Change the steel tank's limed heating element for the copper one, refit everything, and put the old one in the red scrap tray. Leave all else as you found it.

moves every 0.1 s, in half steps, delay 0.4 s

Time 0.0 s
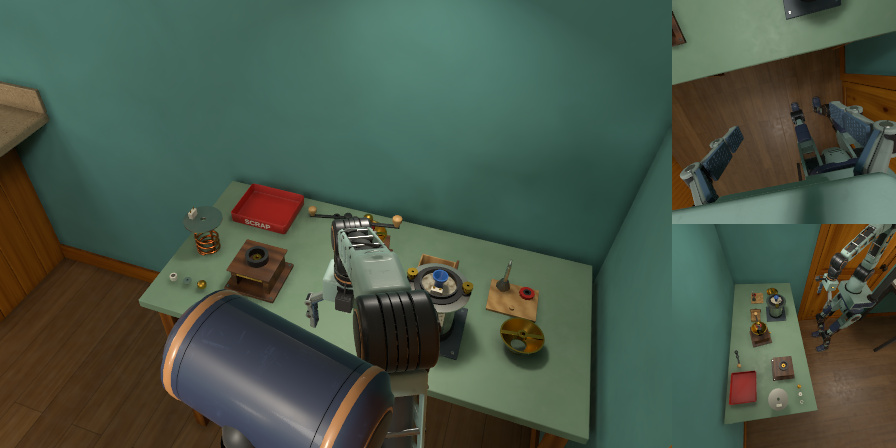C543 R504742427500600501595500470138e513635348

hold
B501501500
B502503500
B505506500
B507509499
B510513499
B512516499
B514519499
B516521499
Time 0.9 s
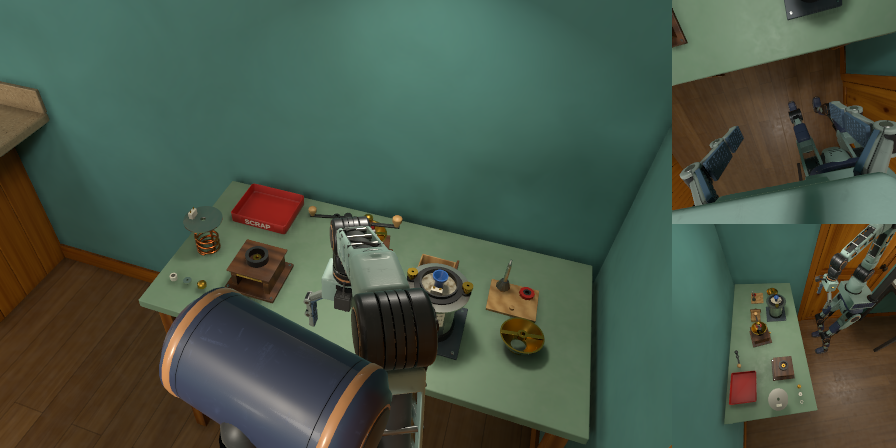C543 R503742429500600501595500470138e512635350

B518523498
B520526498
B522528498
B523530498
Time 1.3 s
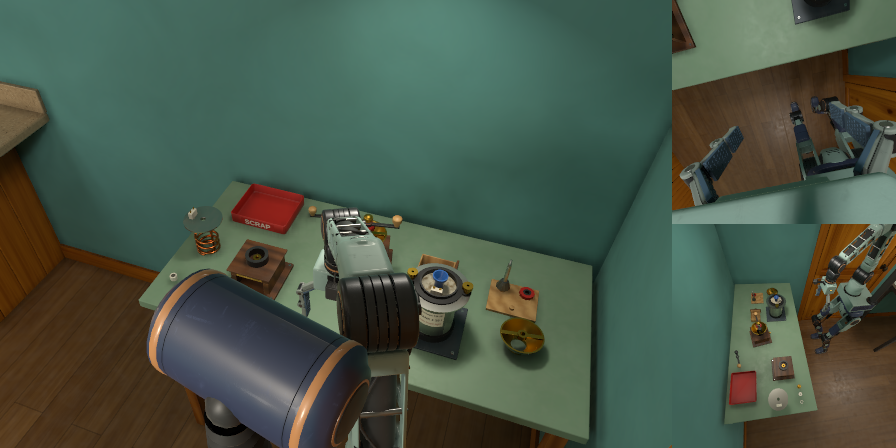C543 R498742437500600501595500470138e505635359

B525532498
B526534498
B527536498
B528537498
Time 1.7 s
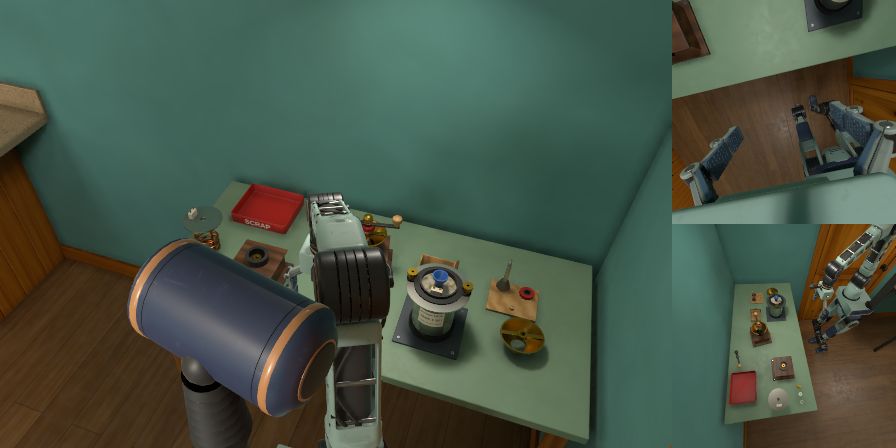C543 R491742447500600501595500470138e499635368

B529537498
B530538497
B531540497
B530539498
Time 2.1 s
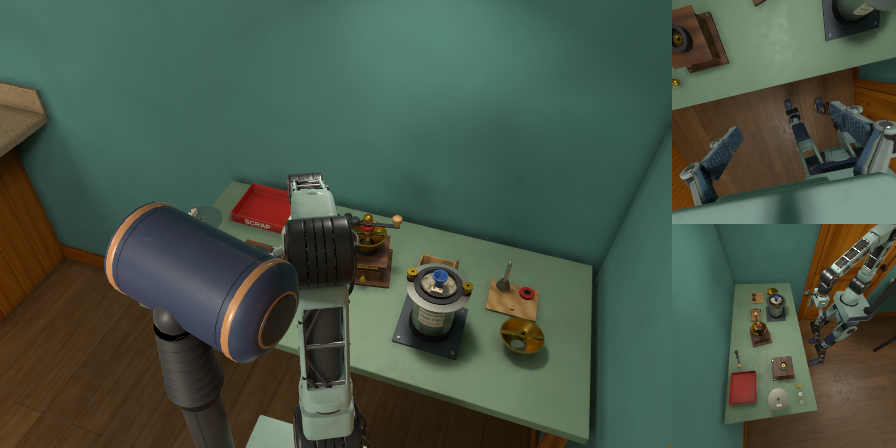C543 R481742462500600501595500469138e489635383

B530539498
B530539497
B530539497
B529538498
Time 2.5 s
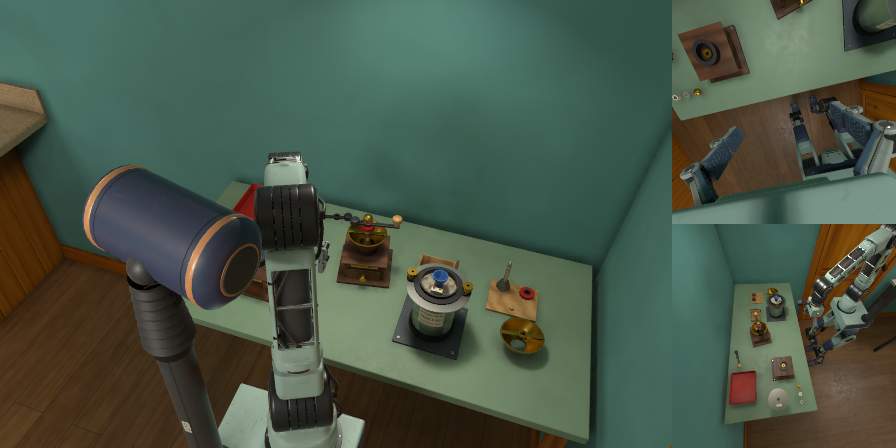C543 R470742480500600501595500468138e477635401

B529537498
B527535498
B527535498
B525533498
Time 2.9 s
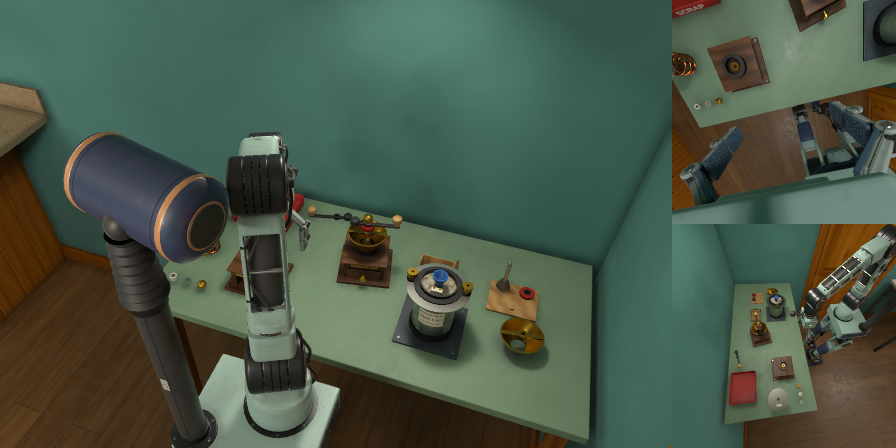C543 R459742498500600501595500467138e465635418

B524531498
B522529498
B521527498
B519524498
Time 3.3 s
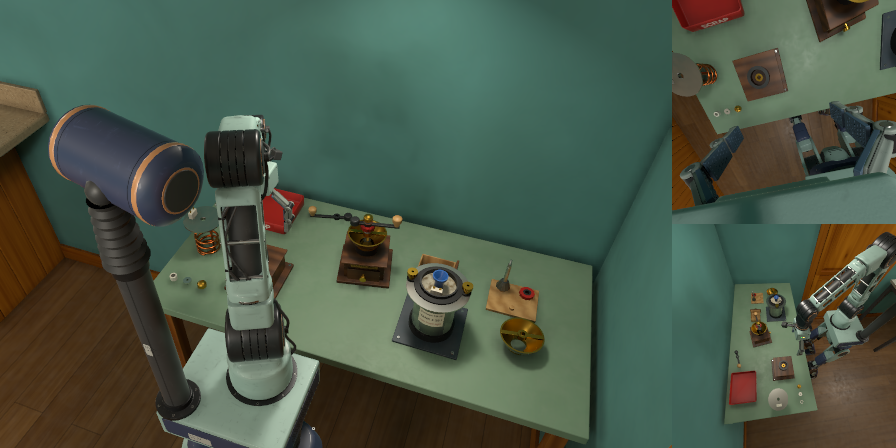C543 R449742514500600501594500467138e455635435

B516521498
B514519499
B512516499
B511514499
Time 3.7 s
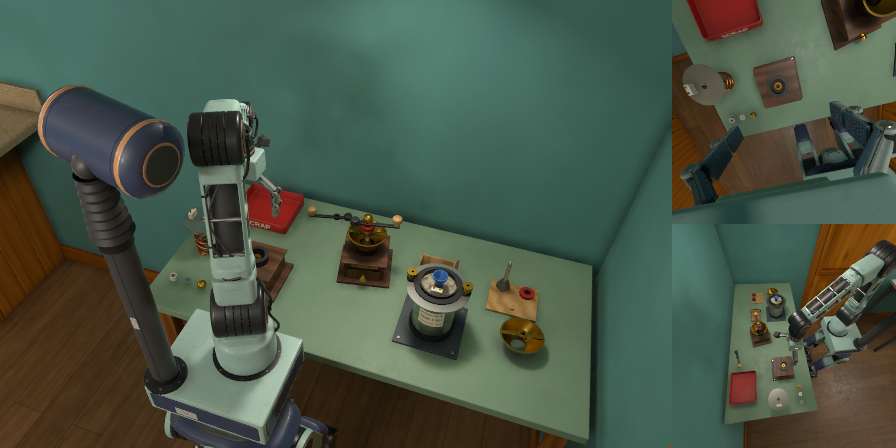C543 R441742528500600501594500466138e446635449

B508510499
B506507500
B503504500
hold
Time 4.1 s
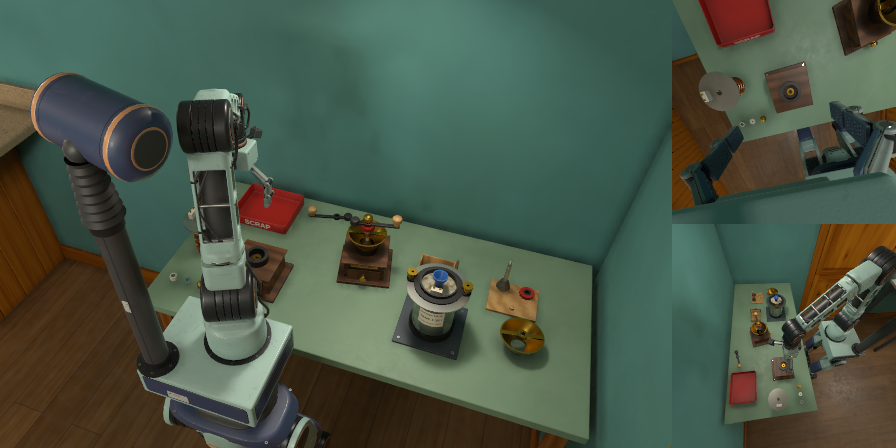C543 R435742538500600501594500466138e439635459

hold
hold
hold
hold
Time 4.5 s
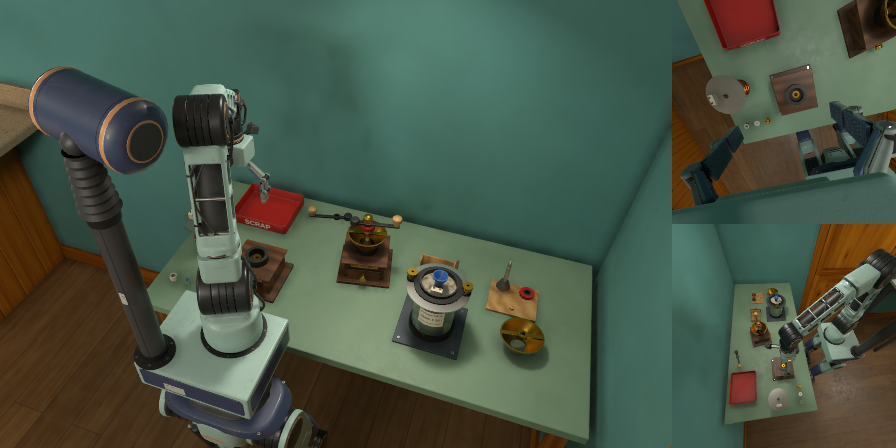C543 R433742541500600501594500466138e438635461

R514482500498510501495
R535466497498524501487
R565464495498536501500
R589472494499544498489
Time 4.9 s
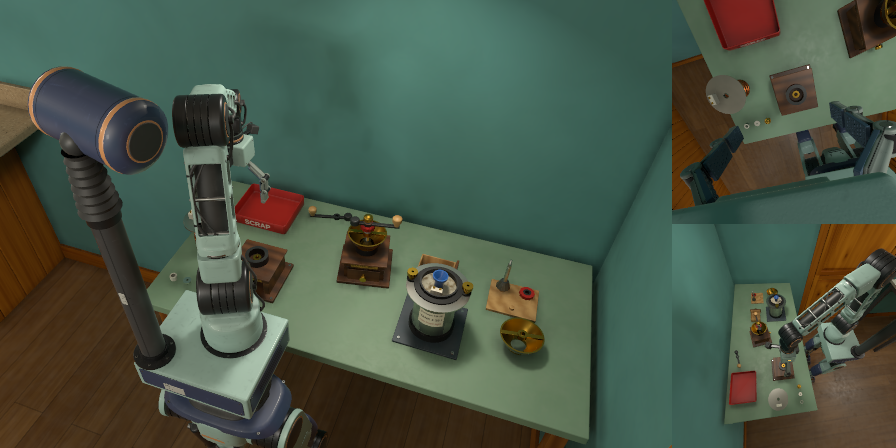C543 R433742541500600501594500466138e438635461

R600480493499548498500
R605486492500548500489
R605492489500548500500
R607496488499548498489
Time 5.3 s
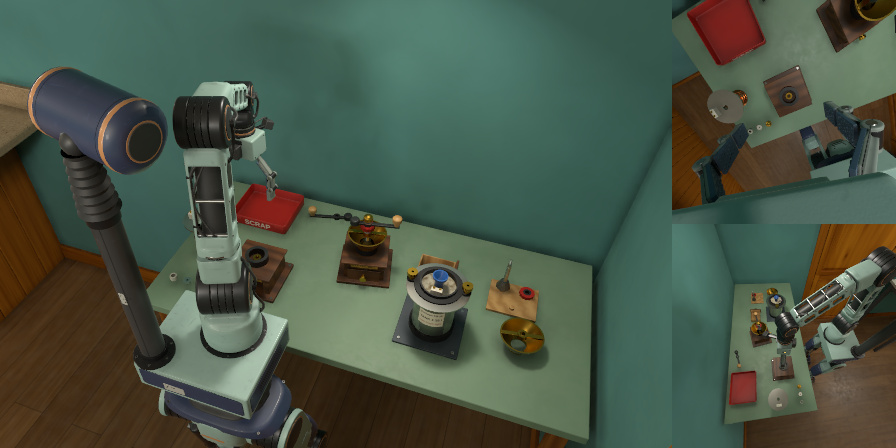C543 R446735540500600500583500444120e440634458

R604500488499548498500
R606500484499548498489
R605500479500548497500
R604502478500548497489
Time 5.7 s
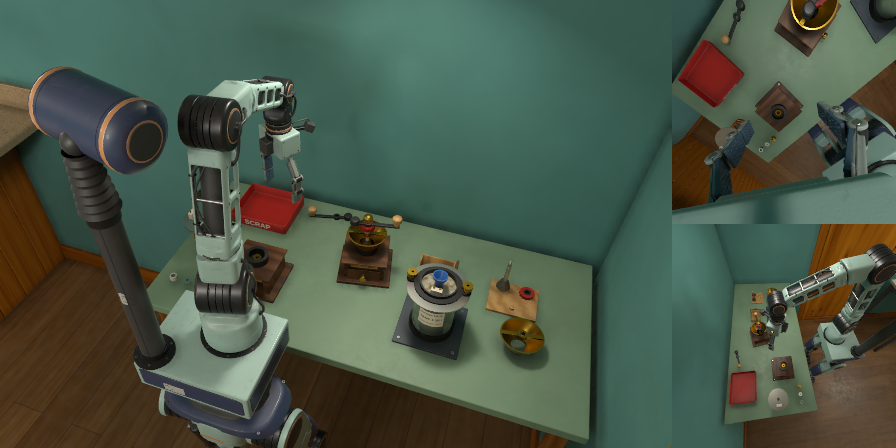C543 R469733537499600500557500418103e443634459

R603504476499548498500
R602506475499548498489
R601506470500548497500
R599504464502548499489
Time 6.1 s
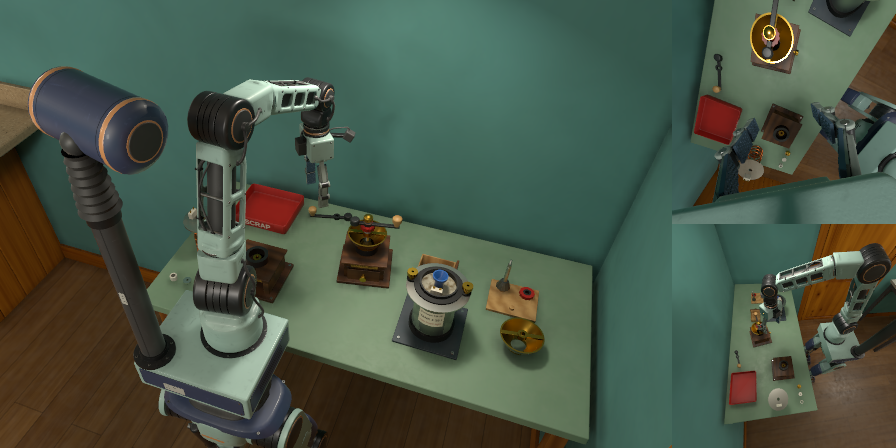C543 R492733533500600500524500403087e448636463

R599506460500548500500
R599508460499548498489
R595508458500548497500
R593508451500550497489
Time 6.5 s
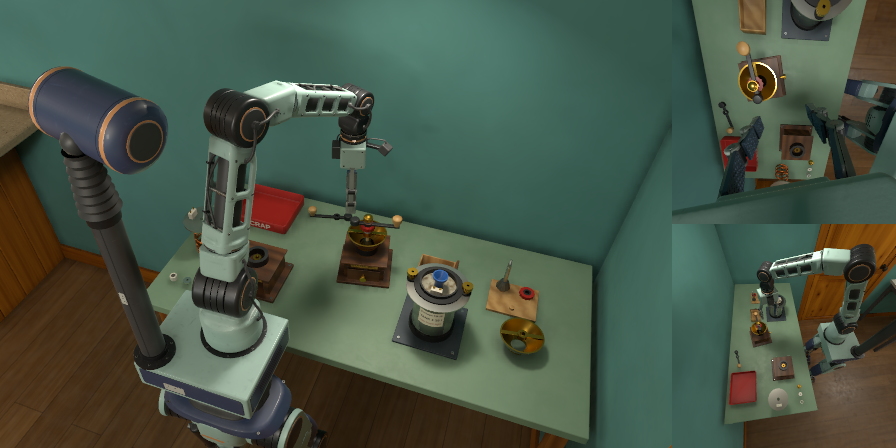C543 R514734527499600500487500401070e454638469

R592510447499548498500
R592512447499548498489
R590512447500548497500
R588512441500548497500
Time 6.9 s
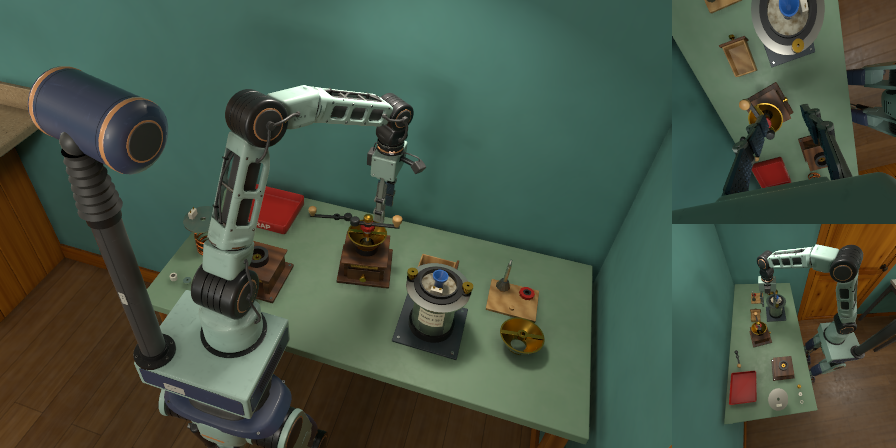C543 R534736517499600500452500412053e462642474

R588514438499548498500
R585518440500548500500
R584520438500548500500
R583524437500548497500
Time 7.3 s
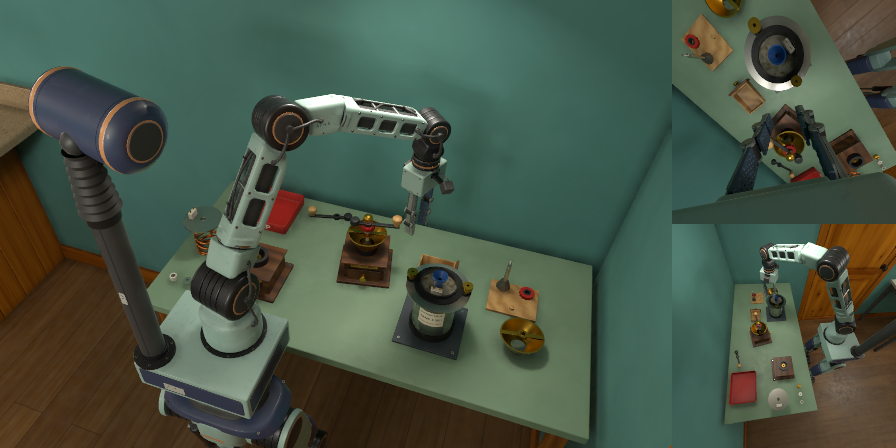C543 R554738505500600500424500435042e474648478

R579530439500548497500
R571536445499546498500
R552540459499536498500
R529538475499526498500
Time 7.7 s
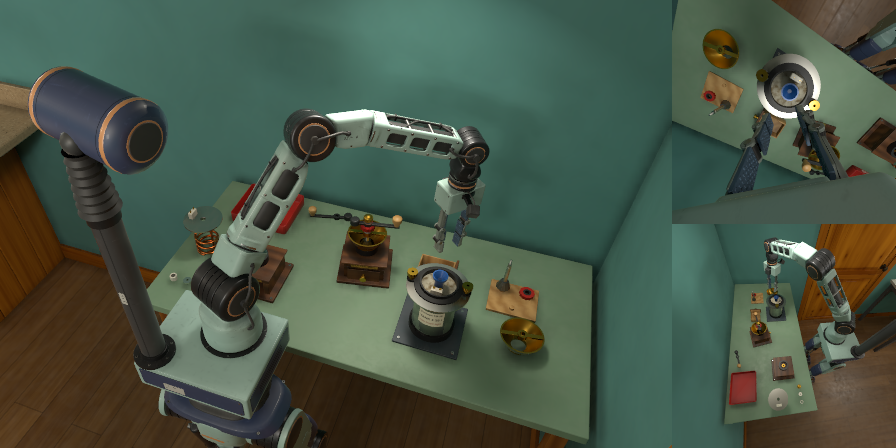C543 R572742491499600500406499467042e488657479

R510522490500514497500
hold
hold
hold
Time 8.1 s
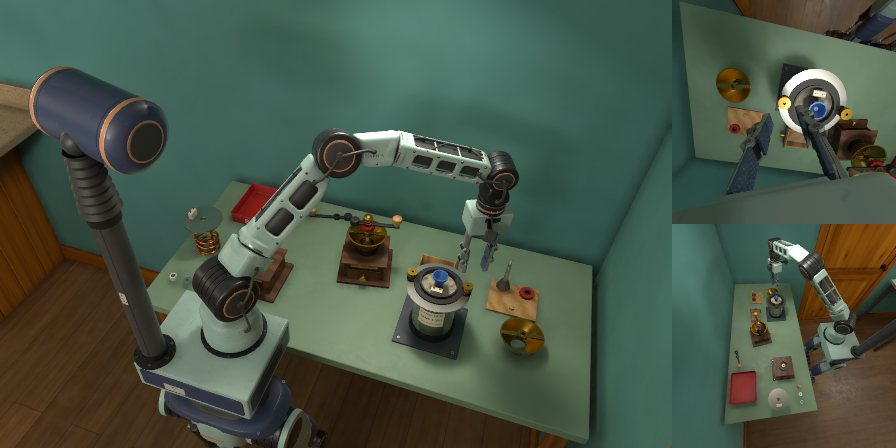C543 R584750482499600500400499492042e497664478

R501500502
hold
hold
R494522499
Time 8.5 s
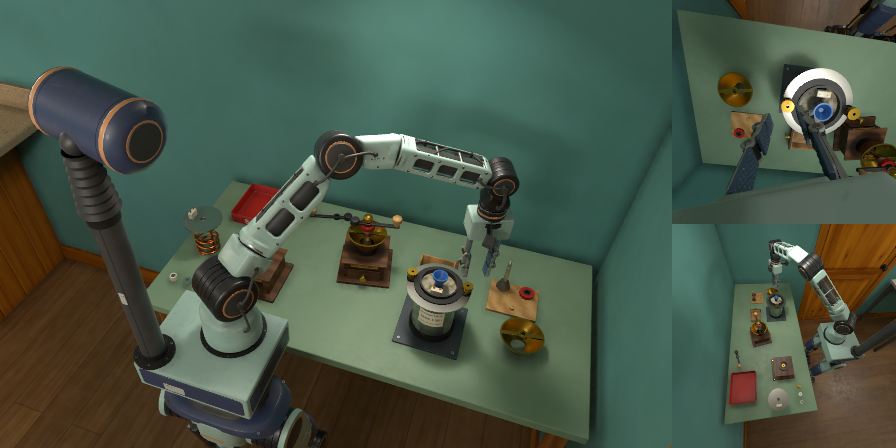C543 R584751482500600500400500496042e498665479

R490542500
R490552502
R492548503
R494542499
R497534500
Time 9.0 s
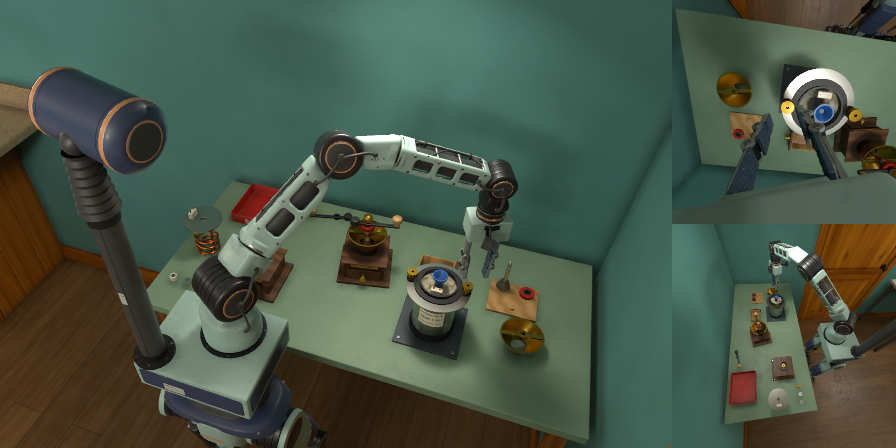C543 R583756482500600500400500496042e498666479

R500520500
hold
hold
R499498498500500500473
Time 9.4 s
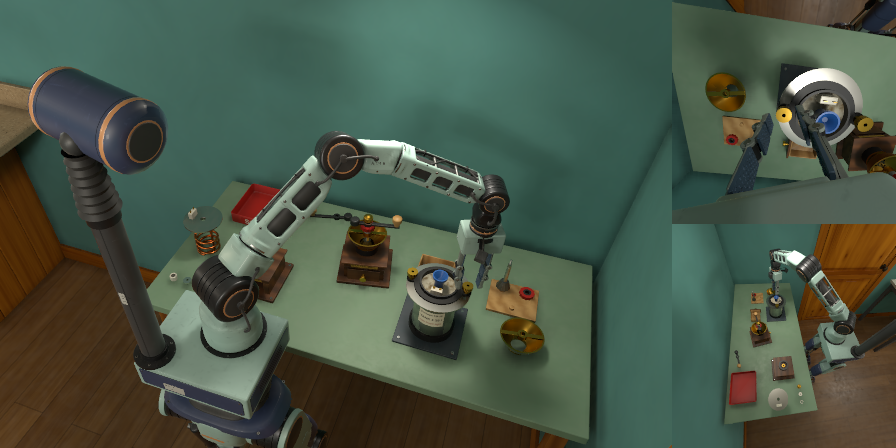C543 R582764482500600500400500496042e499667481

hold
R500500500
hold
hold
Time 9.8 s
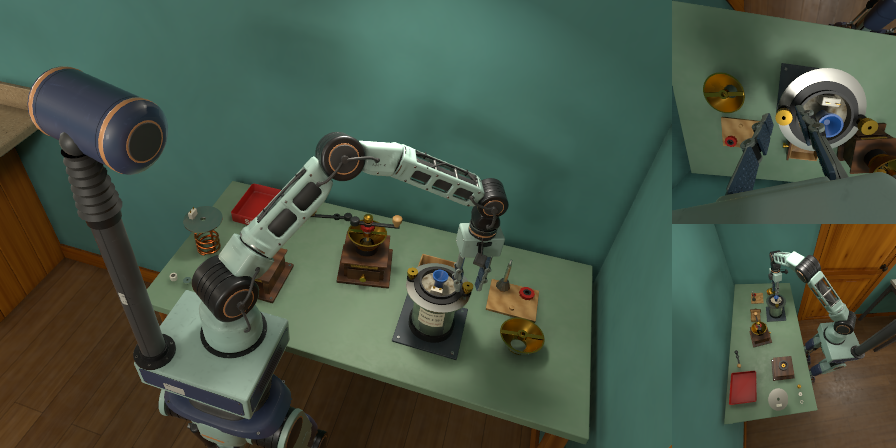C543 R582766482500600500400500496041e499668481

hold
hold
R500500500500492500500
R500500500500486500500
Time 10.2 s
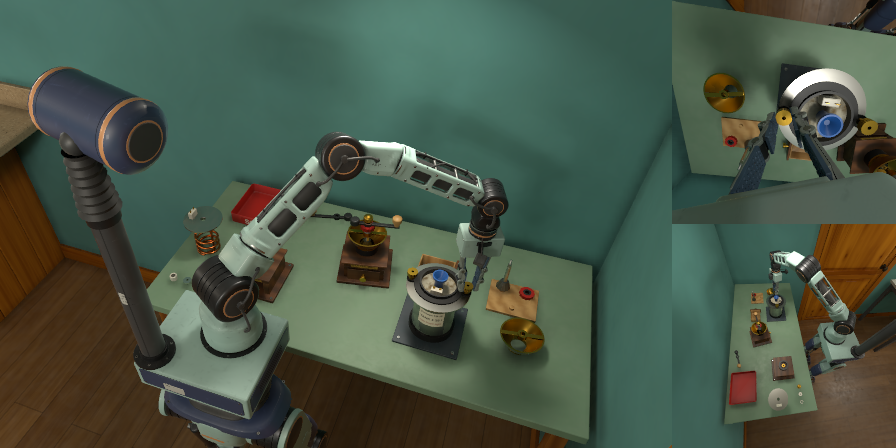C543 R582766482500600500400500496024e499668481

R500500500500488500500
hold
hold
R500500500500482500500
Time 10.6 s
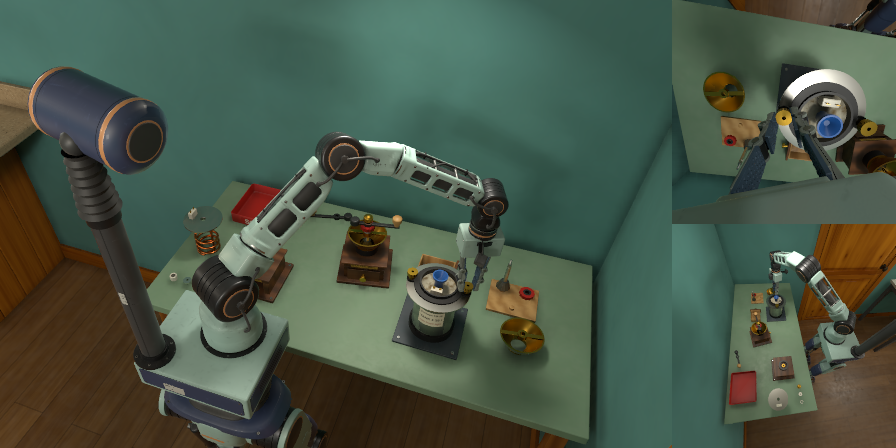C543 R582766482500600500400500492024e499668481

R500500500501462502500
R500500500501432502500
R500500500500406500500
R500502500500396500500e505494482
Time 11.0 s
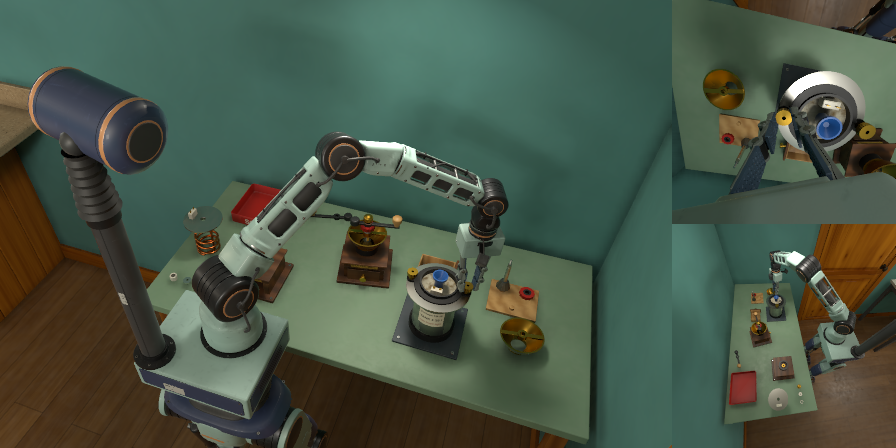C543 R582766482500600500401500486024e499668480

R500502500501394502504
R500502500501394502500
R500502500501394502500
R501502502501394502500
